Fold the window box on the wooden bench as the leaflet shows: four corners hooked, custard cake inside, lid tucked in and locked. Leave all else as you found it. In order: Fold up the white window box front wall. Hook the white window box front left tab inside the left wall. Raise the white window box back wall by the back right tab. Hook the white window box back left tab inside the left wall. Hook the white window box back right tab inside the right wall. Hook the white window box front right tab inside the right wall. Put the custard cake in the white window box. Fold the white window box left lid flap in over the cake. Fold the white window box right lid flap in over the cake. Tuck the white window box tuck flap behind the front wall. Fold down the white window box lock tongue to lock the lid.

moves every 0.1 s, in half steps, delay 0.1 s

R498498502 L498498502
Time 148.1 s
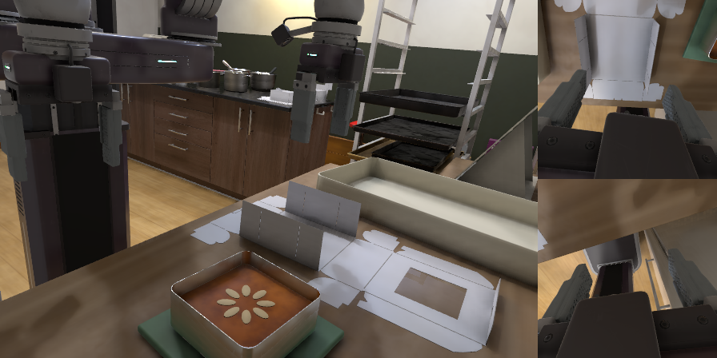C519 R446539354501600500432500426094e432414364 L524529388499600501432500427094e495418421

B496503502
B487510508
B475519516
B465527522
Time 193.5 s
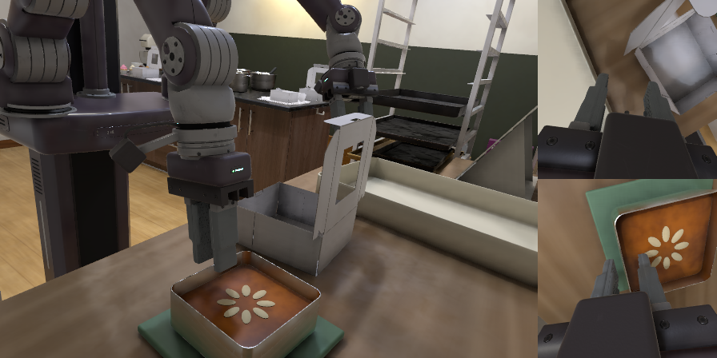C519 R493561343516598486574479436024e442462386 L546536416513587452404500473045e488450477

R498520502488500485497
R498510500491500491500
R498504502496500497497
hold
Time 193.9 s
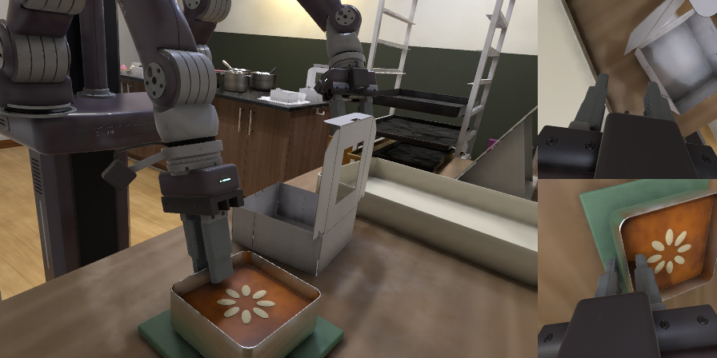C519 R493565343525595479571467438018e441461387 L546536416513587452404500473045e488450477

hold
R498498500500500500497
hold
R498498500500500500497
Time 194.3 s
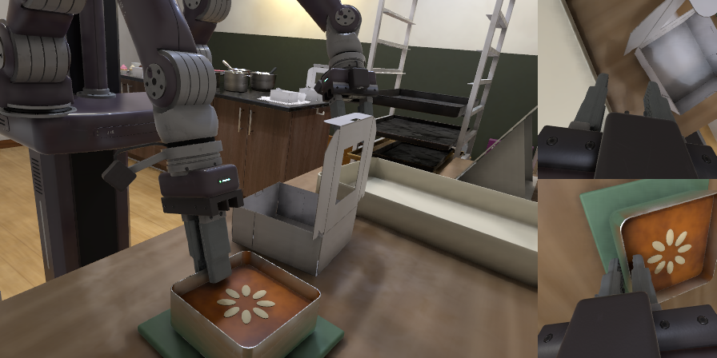C519 R493565343525595478571467438015e441461387 L546536416513587452404500473045e488450477

hold
R500498502500500500497
hold
R498498502500500498497
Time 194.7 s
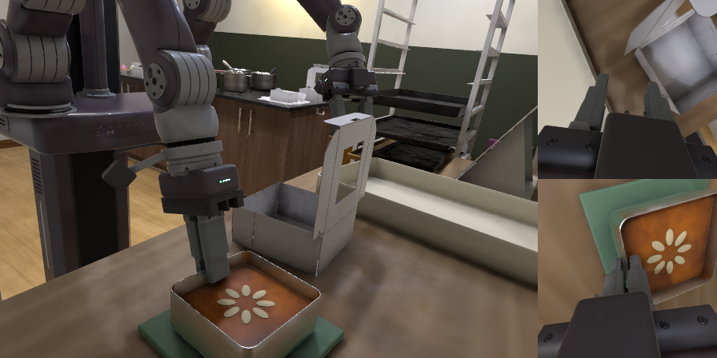C519 R493565343524595479571468438008e441461387 L546536416513587452404500473045e488450477

hold
R500498500500500500500
R500498498505500507500
R500498500512500515500
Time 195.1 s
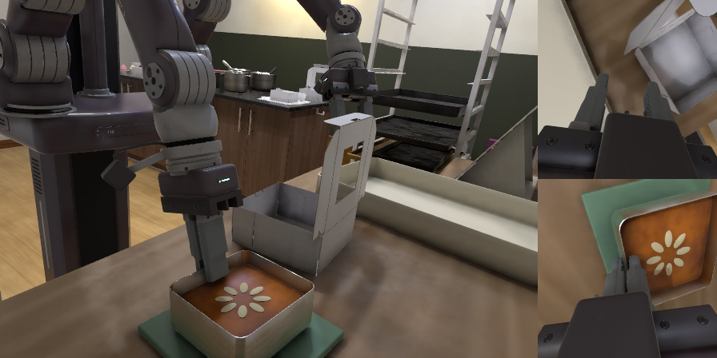C519 R492565344523595480572469437006e441461387 L545536416513587452404500473045e488450477

R500498500516500518500
R498498500516500518508
R498498500514500516500
R498498500512500515500
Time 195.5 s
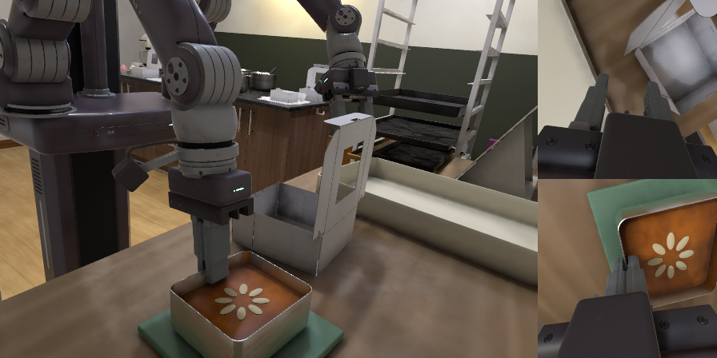C519 R492565344510599492575487435004e443465384 L546536416513587452404500473045e488450477

R498500500509500511508
R498500500507500509500
R498500500505500505500
R500500500502500502500
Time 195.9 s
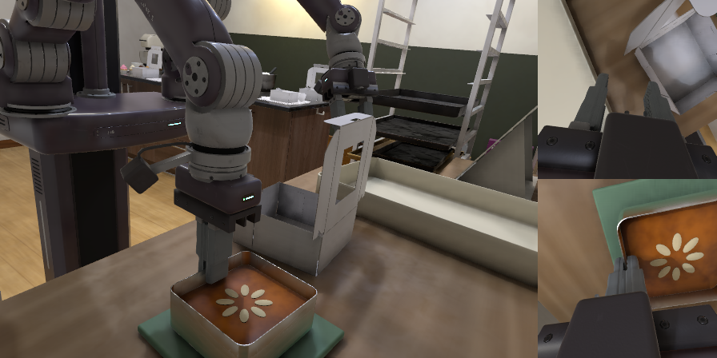C519 R492565344501600499576499435003e446470382 L546536416513587452404500473045e488449477

hold
hold
R498496502500500500506
R498488502
R493468505500498500500
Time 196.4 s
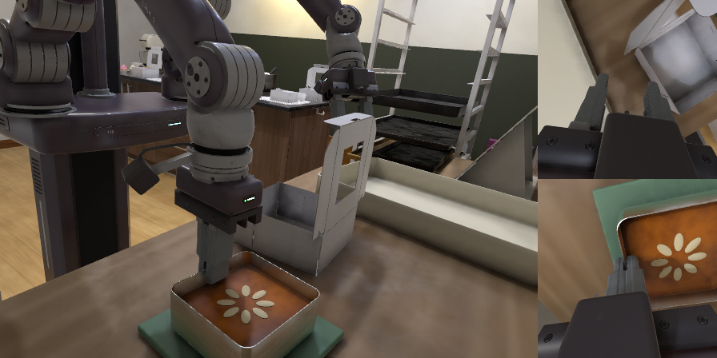C519 R492565344501600500576499435003e446471382 L546536416513587452404500473045e488450477

R487448508500496500500 L496498502
R478442515500494500500
R468448522500490500500
R465452523500488500500
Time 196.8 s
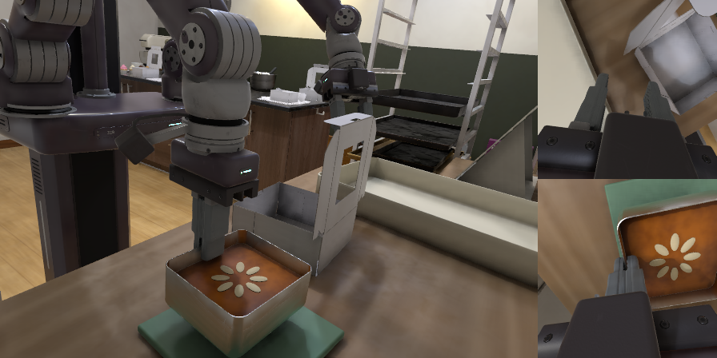C519 R490556345500600500577500437003e443465384 L545536416513587452404500473045e488449477

R466456522500490500500
R472462518500492500500
R479472513500494500500
R489484507
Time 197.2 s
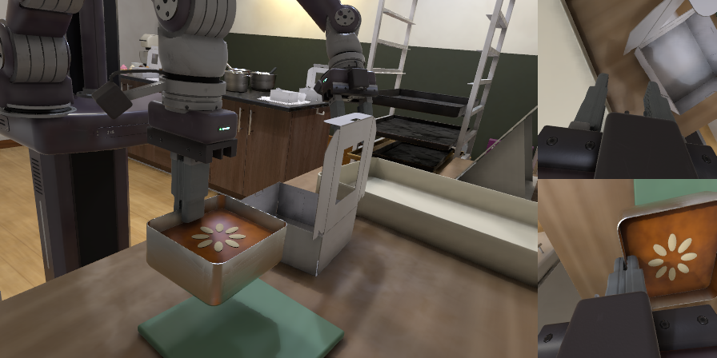C519 R483547350500600500582500443003e437455389 L545536416513587452404500473045e488450477

hold
R500496502
R500496502498498498500
hold
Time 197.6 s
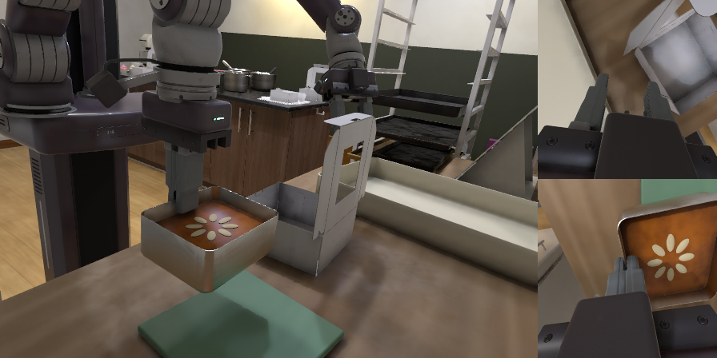C519 R481546350500600501583501444003e436454390 L545536416513587452404500473045e488450477

hold
R506496517
R514496534
R525494555500498498500
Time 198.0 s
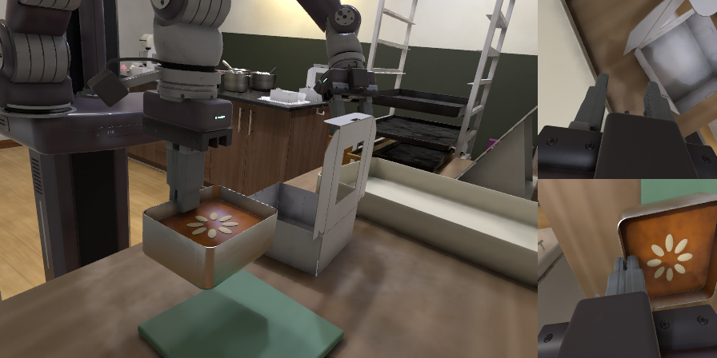C519 R482546352500600500583500445003e436454391 L545536416513587452404500473045e488449477

R533494572500496498500
R536494578500496500500
R540494578500496500500
R543496573
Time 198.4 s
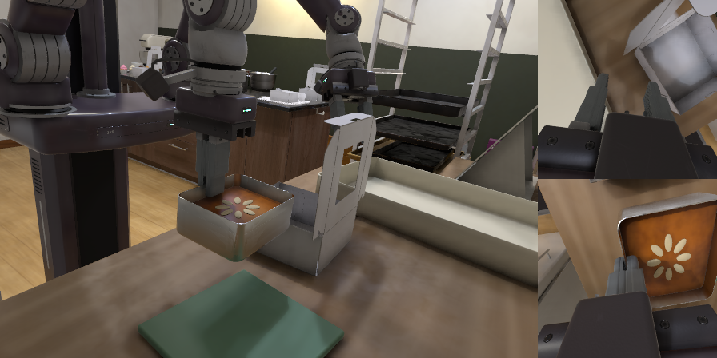C519 R489545366500600500584500446003e439452398 L545536416513587452404500473045e488449477

R545496571500500498500
R545496571
R547496573
R547496573
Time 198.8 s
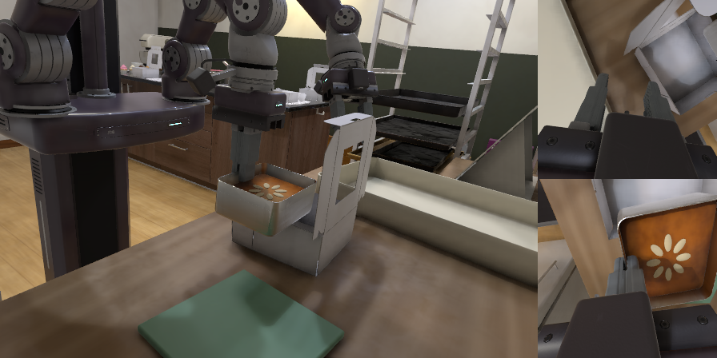C519 R499545382500600500585500447003e444452405 L545536416513587452404500473045e488450477

R545502569
R537518556
R526540543
R513564525
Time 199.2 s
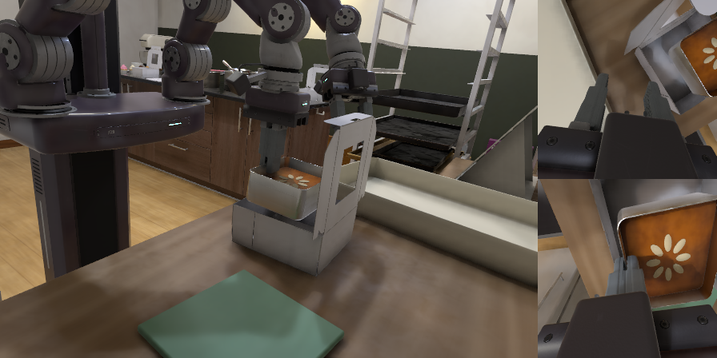C519 R508547397500600500585500447003e450456412 L545536416513587452404500473045e488449477

R503574508
R498564498
R496548497
R496530499
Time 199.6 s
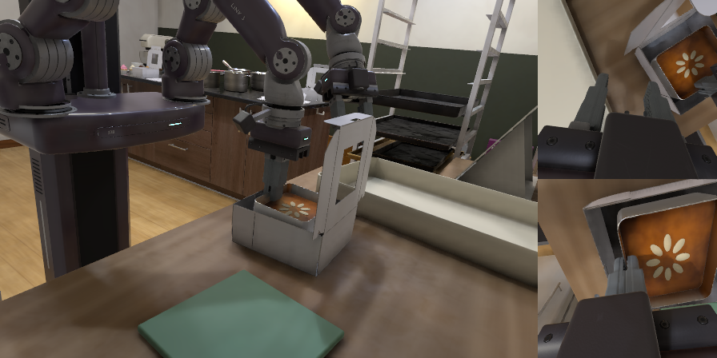C519 R511562400500600500585500447003e456463412 L546536416513587452404500473045e488450477

R496518499
R498506498
R498502500500500500512
R498502500
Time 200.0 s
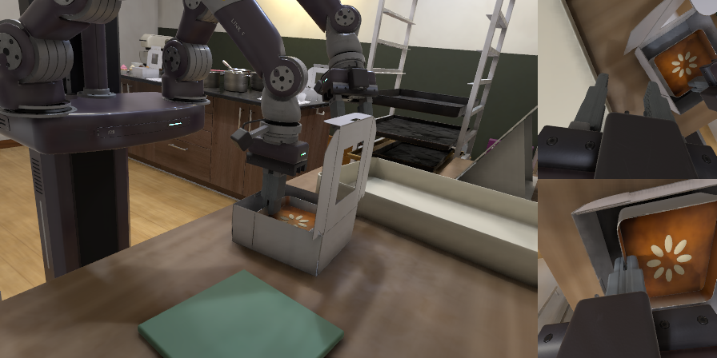C519 R510567400500600500585500447002e457466412 L545536416513587452404500473045e488449477

hold
hold
R498494500
R498470500
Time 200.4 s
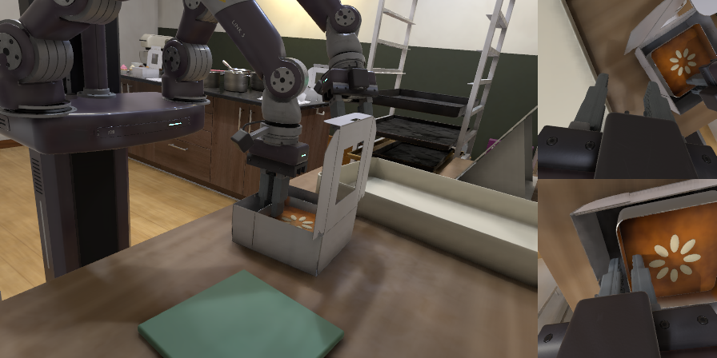C519 R511567400500600500585500447014e458466412 L546536416513587452404500473045e488450477

R498446498500502498503
R498428482503510494500
R495422462509522489507
R496434438514536480500
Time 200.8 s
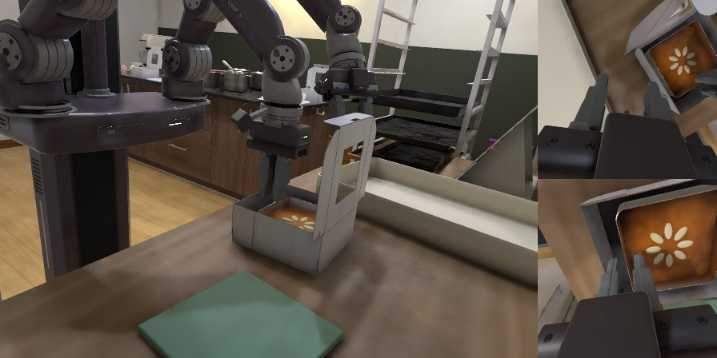C519 R510557398502600501583498444017e453461411 L546536416513587452404500473045e488450477

R496450420517546476508
R499458411519552471500
R499458407519554471507
R497456408519552471500
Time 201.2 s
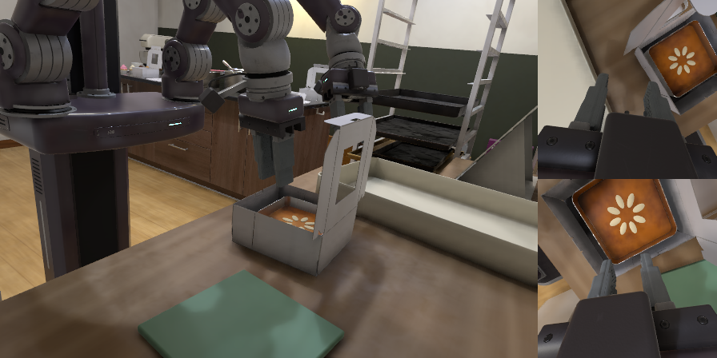C519 R510545382522597509560494420032e444454402 L545536416513587452404500473045e488450477

R497456412519550471505
R497464424515544476500
R499472440510534483500
R500484468505518489500
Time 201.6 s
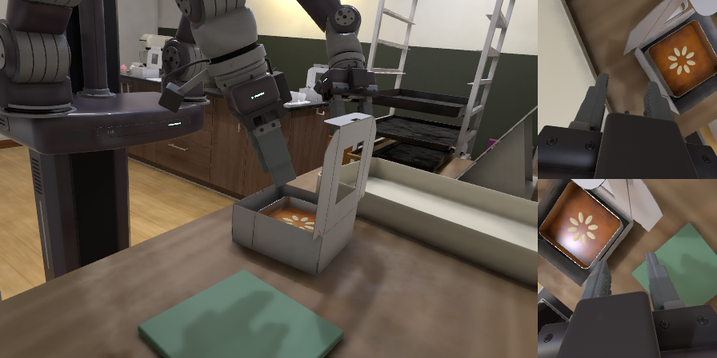C519 R510536362545589510525498403044e436452394 L545536416513587452404500473045e488450477

R499494492
hold
R498498502500500500500
R500498502 L500498500
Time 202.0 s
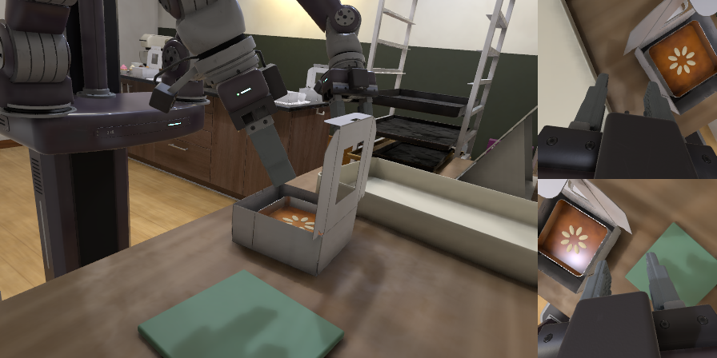C519 R510534358550586508517500402044e434452392 L545536416513587452404500473045e488450477

R510502503499502504500 L501504492504498501500
R521510505497502508503 L504510481508496503503
R531516506498502512500 L506516471512496502500
R537516505498502514500 L507516463514494502500
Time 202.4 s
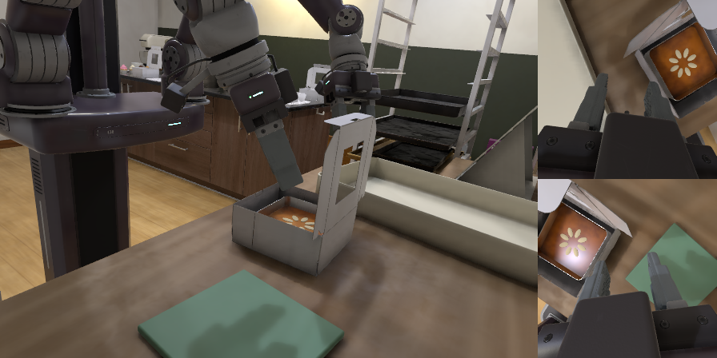C519 R513536359546589507516500401047e437453392 L546538413513589456404500471048e489451475

R541514509498502512500 L507514459512494502500
R542510513497502508500 L505508459508498503500
R536502514499502504500 L502502464
R526498515498500502491 L499500472500500500490
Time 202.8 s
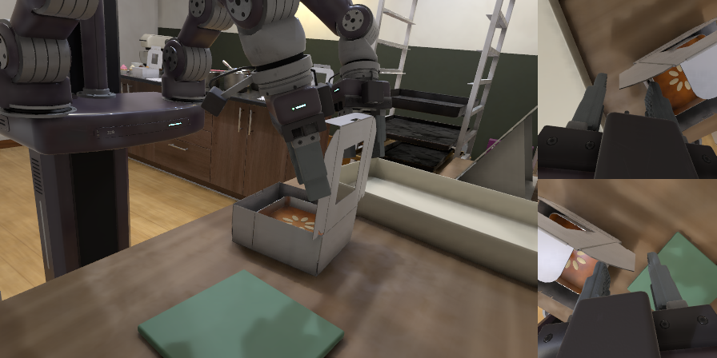C519 R523539361538592505515500401047e445460392 L548541404512593464405500469048e493457467

R504498516 L487498492
R484498520500500498477 L475496507498500500482
R480496517 L475496511
R485496512 L481498508500500500500
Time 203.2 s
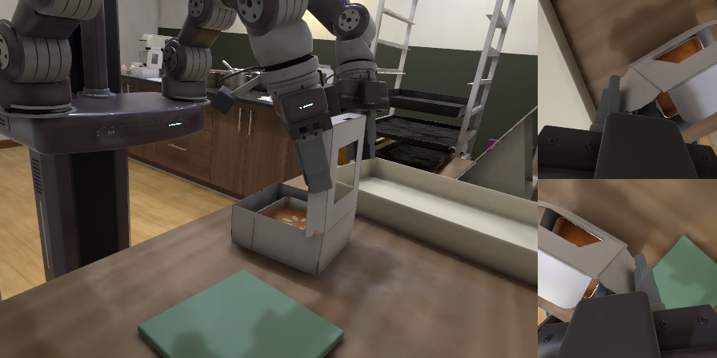C519 R523539364538592505515499401020e446460394 L545541403512592464405500469020e492457465

hold
R498500502 L498500502
R498500502500500500490 L498500502500500500480
R498498502500500500490
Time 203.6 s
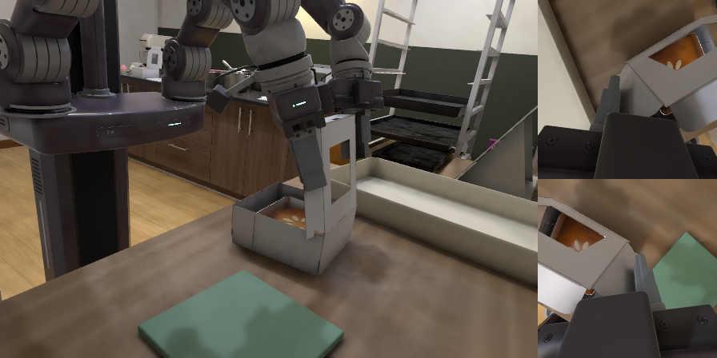C519 R522539365538592505515499401011e445459395 L544541403512592464405500469008e490456466

R498498500500500500490
hold
hold
hold
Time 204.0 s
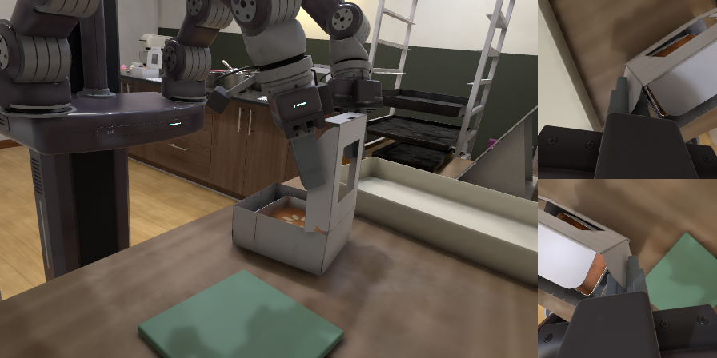C519 R522539365538592505515499401004e445459395 L543541403512593464405500469004e490456466

hold
hold
R497496506502520500500 L496500500498480500500
R496496513504540500500 L492500499496458502500
R496496517504552498500 L488500498496444502500
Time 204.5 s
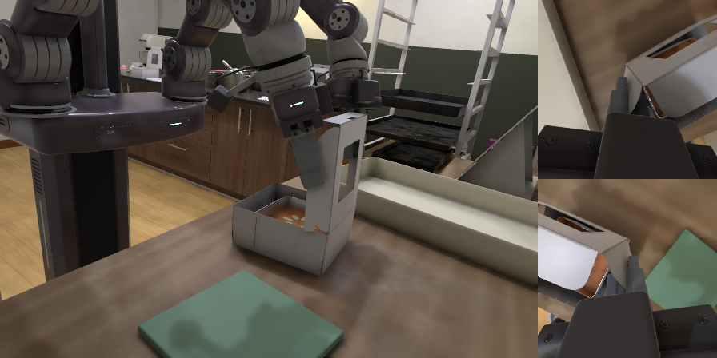C519 R522539366538592501505499400004e445458396 L543541403516593466409500459004e489455466

R500496518504560498500 L487500496494436503500
R502496520506564497500 L487500494494432503500
R504496520506564497500 L487500492494432503500
R506496517506556499500 L491500489497440504500
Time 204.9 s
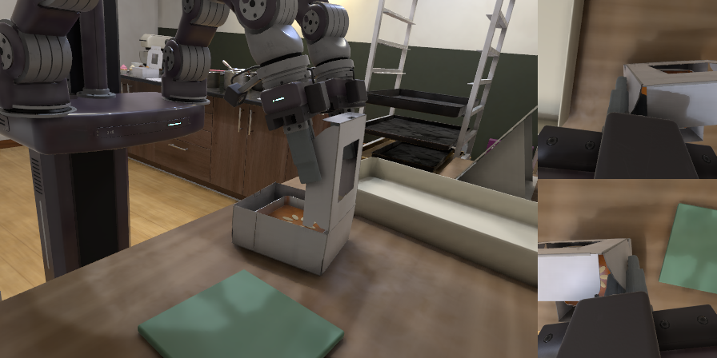C519 R522539369537592486460502408004e445455402 L541541402530592475439498421004e484454463

R508496513504544500500 L493500491497454504500
R501498512501526492500 L492502497491474495500
R489502511496508482500 L486504504488492483500
R481506512491500477500 L481506508487498479500
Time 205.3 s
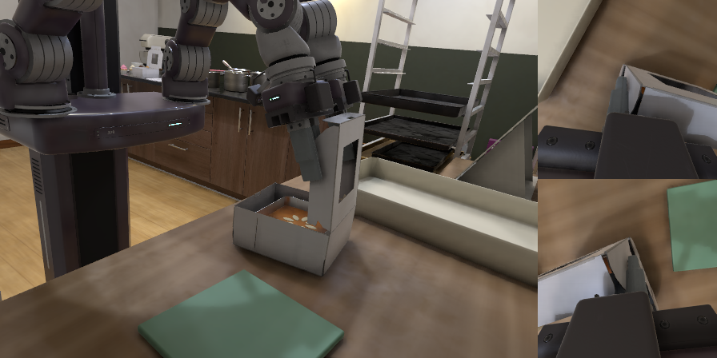C519 R523540371535590476437504423004e446455407 L540541401539590481464496407004e481455460

R481506510489500477500 L479508509487500477500
R485506510489500477500 L481510508487500479500
R487506512492498481510 L483508506490500483500
R492506513497498488500e487504506 L488506503495502491500
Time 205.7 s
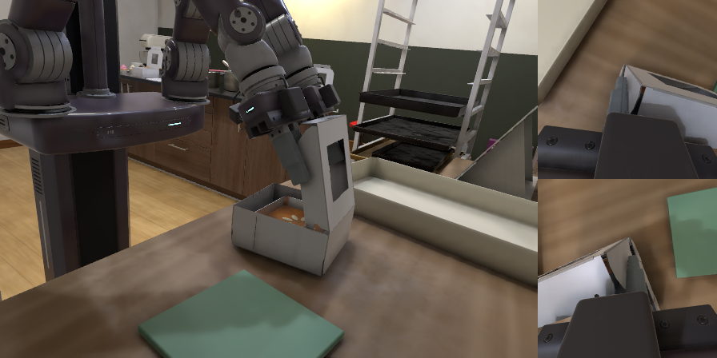C519 R520542373550581468438508422004e441451409 L536543402553580473464493407004e475453463

hold
L500500502498500502500
R496500502502500502500 L500500502
R479502513504494514500
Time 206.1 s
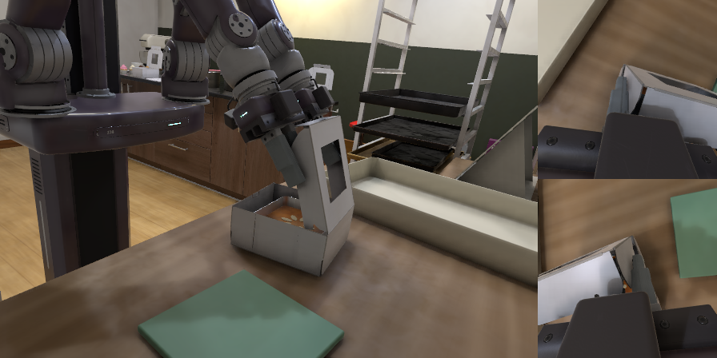C519 R519542374553579468439509422014e439452410 L535543402555578472463493407004e474454464

R465504523503486526500
R461502511505478528500
R465496494507470523500
R470490484509468521497
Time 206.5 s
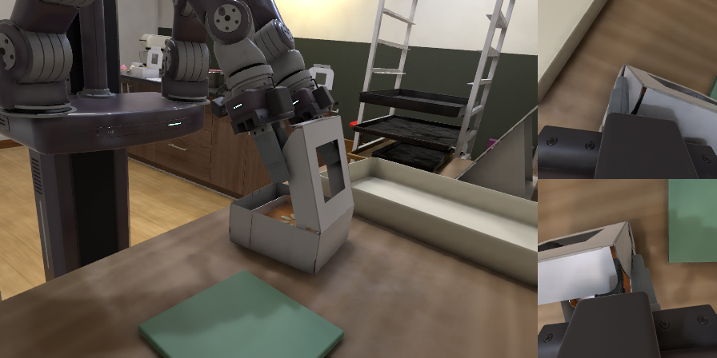C519 R513542376542588476448502415014e439447409 L535543402555578471463492407004e474454464

R484476468508458515500
R506456449509446507496
R532436446508442499500
R555430457505446493500
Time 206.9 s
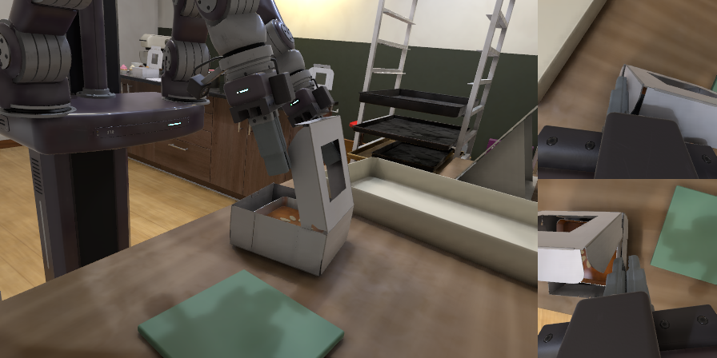C519 R512536368539592496480504402006e437448402 L535543402555578471463492408004e474454464

R547450474501464494500
R521478491500484498500
hold
hold
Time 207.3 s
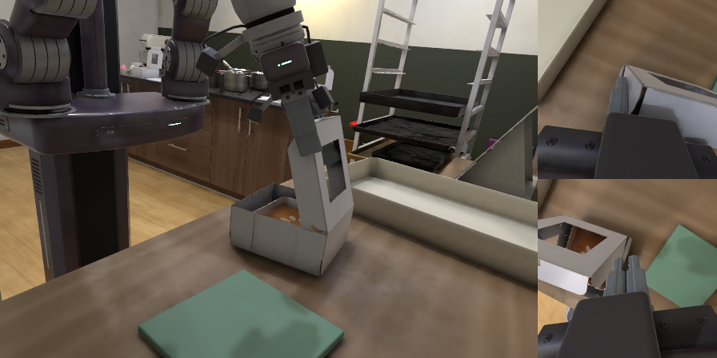C519 R519527363541591506503506400006e440453395 L535543402555578471463492407004e474454464

R509494505500498498494
R540480513501490496500
R561472525501484496500
R554480542500488498500
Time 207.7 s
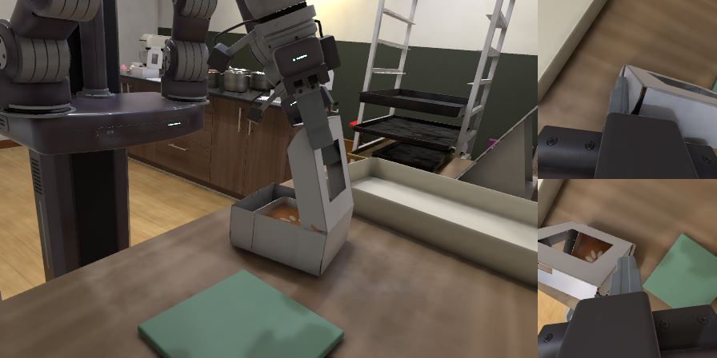C519 R525525365543590509508506400000e442455395 L535543402555578472463492407004e474454464

R532490548498496500500
R514496531
hold
hold
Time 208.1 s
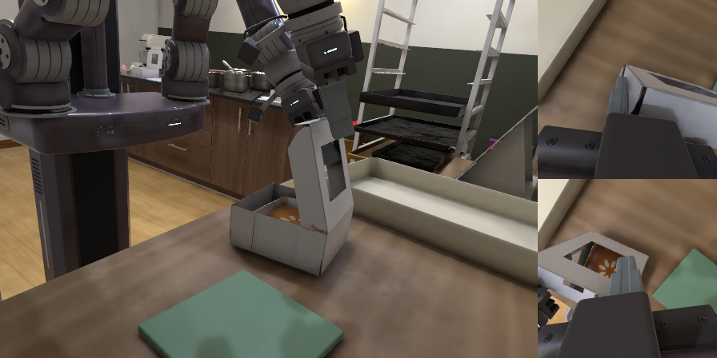C519 R531523372542590510511506401000e447458398 L535543403555578471463492408004e474454464

hold
R498498502
R495500505 L498500502500500500510
R487504512500498500500
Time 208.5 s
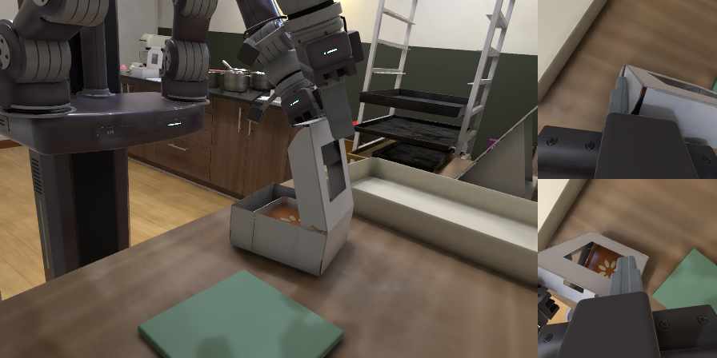C519 R531523372542590510511506401000e447458398 L535543402555578471463492407004e474454464

R482506514500496500500 L493500505502500504500
R485502510 L471502514512502513500
R487502506 L446510523521504524500
R477508511 L423524526522508530500
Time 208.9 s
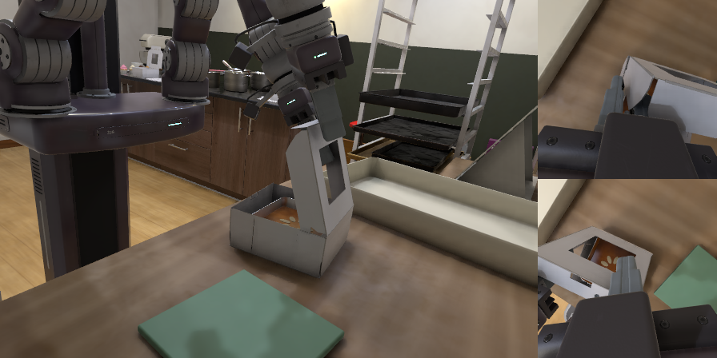C519 R528524374542590510513506401000e445455399 L531544404549583476462496407014e474452464

R464518519502500502500 L404536526520510530495
R453530526504500503500 L399542527515510526500
R449540528504500503500 L408546521509508523492
R455550524502500504500 L435550514504506518500
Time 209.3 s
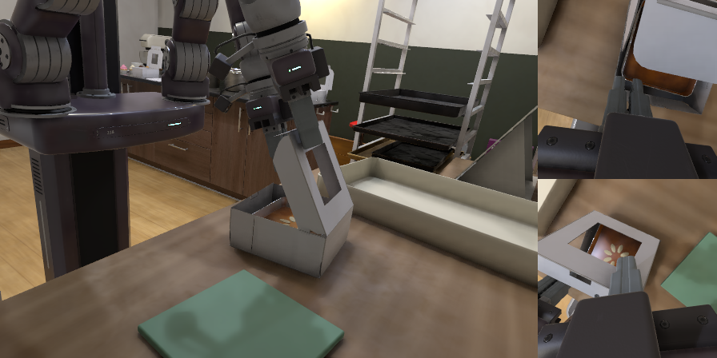C519 R520530378541590512512508401000e441451401 L512552410530594485457499410000e471449463

R462554519503498506500 L463546507503504510500
R473552513505498505500 L482526502
R483546510
R487538508502500502500
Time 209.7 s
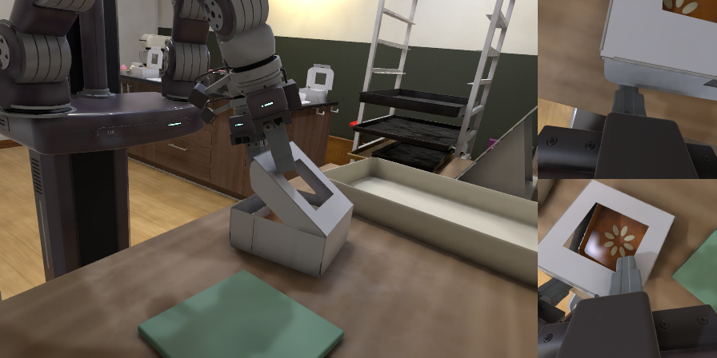C519 R513542381538591515513511401000e440451401 L505560411524596486455499411000e470451460

R491526507
R493516505
R496510502500500502500
hold
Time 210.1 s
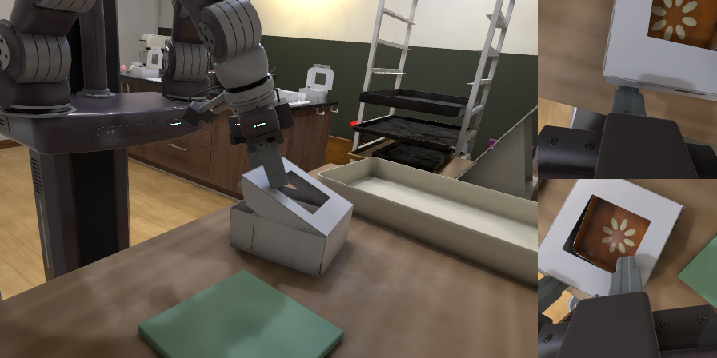C519 R512547382538591516513512401000e441453400 L505559411524596486455498411000e470451460

hold
hold
R492504499500502500500 L500504500500502500500
R486510498 L502508498
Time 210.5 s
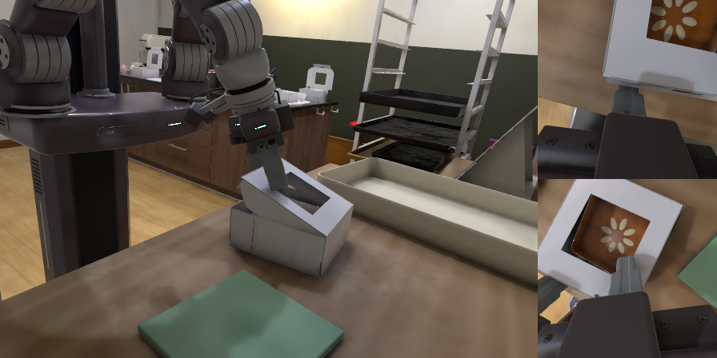C519 R512548382537591516513512401000e442453399 L505560411524596486455498411000e470451460

R488514499500502500500 L500506498
R490516503
R493516505502500502500
R494514503 L498498500498502500500
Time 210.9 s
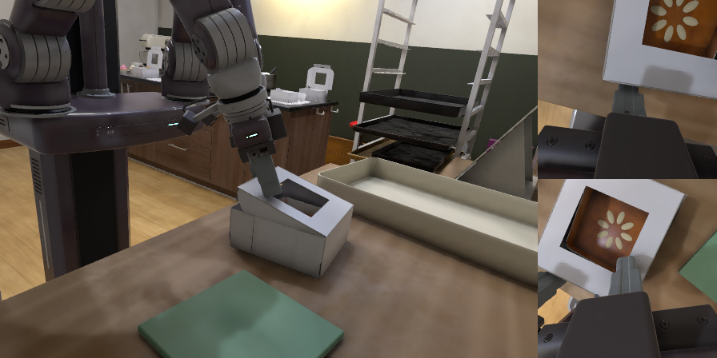C519 R509551382537591515511512401000e442453399 L505561410524596486454499411000e470452459

L487486506500506498500
R498502502 L477472509500514496510
R497502504 L482474502501532488506
R497504504 L497484492502550482510
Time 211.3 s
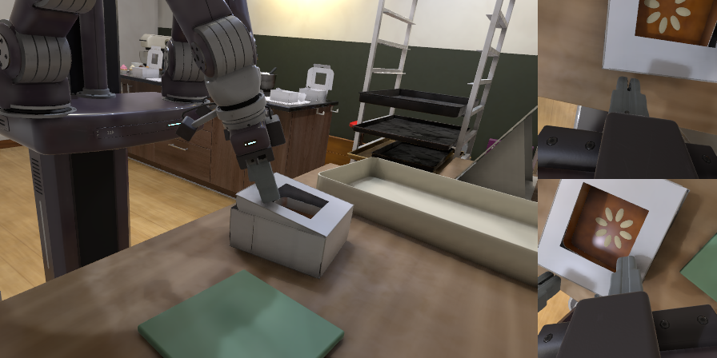C519 R509553382537592516511513401000e442454398 L502557411526595483446500416010e468450461

R498506502 L504492485502556480500
R500508500 L506492485501558478510
R500506500 L504492485501558478500
R498504502 L502490486499558478510
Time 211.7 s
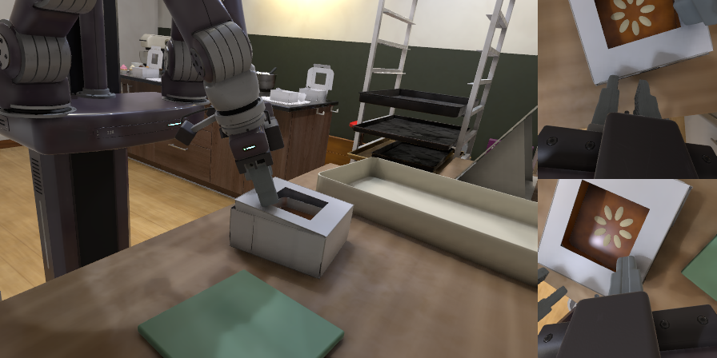C519 R509555382537592516511513401000e443455398 L503555408531591472417512446023e466449464

R498504502 L502490486499558478500
R498504502500500502500 L502490486501558478510
L502492484501556478500
L502492484500556480510
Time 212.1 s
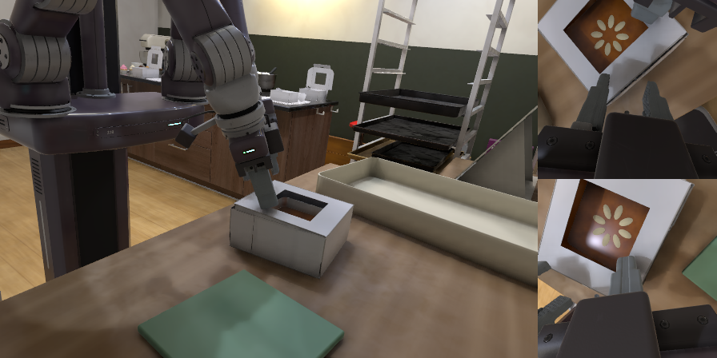C519 R509556382536592516511513402000e444456398 L504554404530586459405527487043e466450467

L502490486500558480500
L500490486499558478510
L504494481494554483500
L505498477489550491514
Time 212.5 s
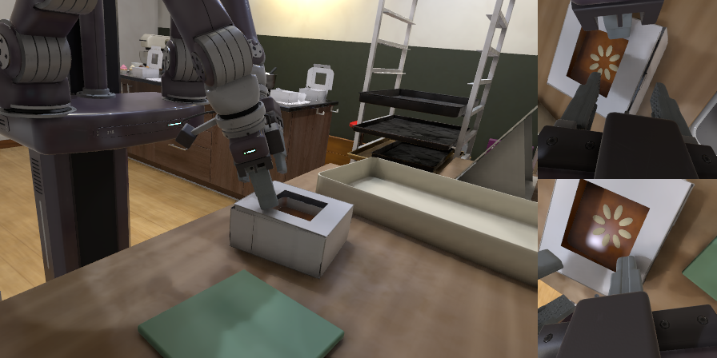C519 R509556382536592516511513402000e444456398 L504552400523582447413542527062e467453471

L509504475482536504500
Re504502500 L511508472478522515514e536540498
L506504483484510514500
L501500496493502507500
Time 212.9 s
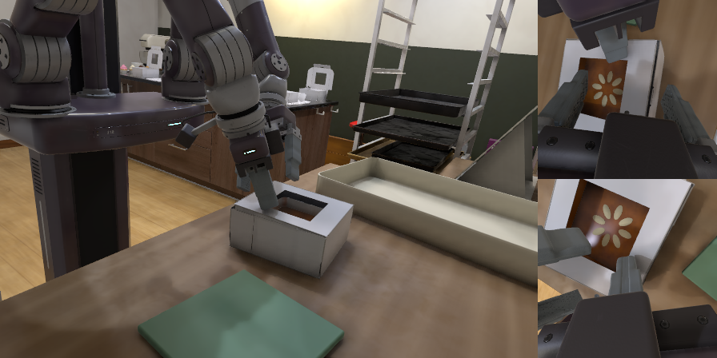C519 R509556382536592516511513402000e444456397 L507554394505574433420543543090e474459471

hold
hold
hold
hold
L503498496
